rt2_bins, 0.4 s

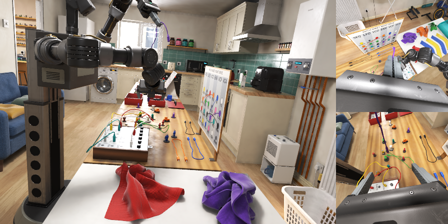R 537 -158 1016, -14 78 -62, 99 17 0, 104. L 537 -108 1366, 61 -35 -71, -50 -87 0, 2. Base. Camera 711 -1260 1215, -7 97 -23, 99 10 10

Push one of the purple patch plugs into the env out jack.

0 128 128 128 128 128 128 13 128 128 128 128 127 128 255 128 128 128
